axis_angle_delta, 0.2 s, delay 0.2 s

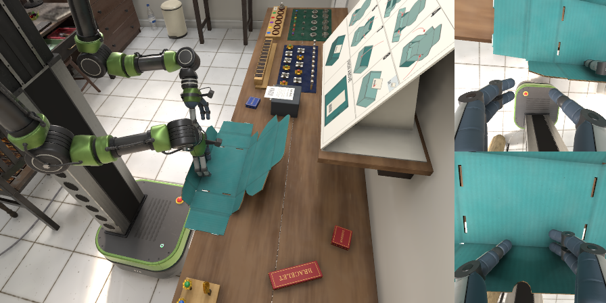R 441 -1 821, 14 -1 -99, 15 -99 4, 60, tips 0 -39 145, 12 38 147, -12 38 146. L 377 173 863, 20 -9 -97, -1 -100 9, 54, tips 0 39 145, 12 -33 146, -12 -32 146. Base. Camera 719 -549 1581, -22 62 -76, 97 23 -9

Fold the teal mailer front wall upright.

right position: 3.7 -2.0 0.4; rotation: -0.12 -0.98 0.13 1.4; gripper: 6.0; thumb: 0.0 -0.1 0.0; index: 0.0 0.1 0.0; middle: 0.0 -0.1 0.0
left position: 0.3 2.4 0.1; rotation: -0.82 -0.40 -0.40 0.9; gripper: 6.0; thumb: 0.0 0.0 0.1; index: 0.0 -0.5 0.0; middle: 0.0 -0.6 0.0
base: 0.0 0.0 0.0
